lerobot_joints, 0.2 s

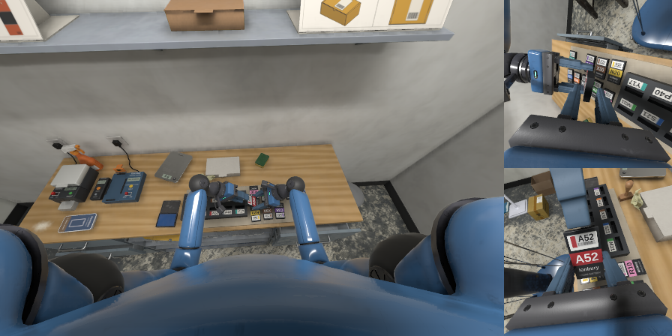R joints -3 -6 103 45 -92 97, 397 -39 177, 0 71 -71, 100 0 0, 51. L joints -7 -5 110 45 -96 16, 398 19 226, 0 -71 -70, 0 70 -71, 29. Torso joints 835. Base. Camera 100 -4 947, 54 -3 -84, -6 -100 0
{"right_j1.pos": -3.4, "right_j2.pos": -6.3, "right_j3.pos": 103.1, "right_j4.pos": 45.0, "right_j5.pos": -92.3, "right_j6.pos": 97.3, "right_grip.pos": 55, "left_j1.pos": -6.9, "left_j2.pos": -5.0, "left_j3.pos": 110.5, "left_j4.pos": 45.2, "left_j5.pos": -96.3, "left_j6.pos": 15.7, "left_grip.pos": 31, "t1.pos": 835.0, "forward.pos": 0.0, "left.pos": 0.0, "turn_left.pos": 0.0}

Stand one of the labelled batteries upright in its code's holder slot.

{"right_j1.pos": -3.4, "right_j2.pos": -6.3, "right_j3.pos": 103.1, "right_j4.pos": 45.0, "right_j5.pos": -92.3, "right_j6.pos": 97.3, "right_grip.pos": 51, "left_j1.pos": -9.7, "left_j2.pos": -5.0, "left_j3.pos": 107.8, "left_j4.pos": 44.5, "left_j5.pos": -92.4, "left_j6.pos": 15.6, "left_grip.pos": 31, "t1.pos": 835.0, "forward.pos": 0.1, "left.pos": -0.1, "turn_left.pos": 0.0}
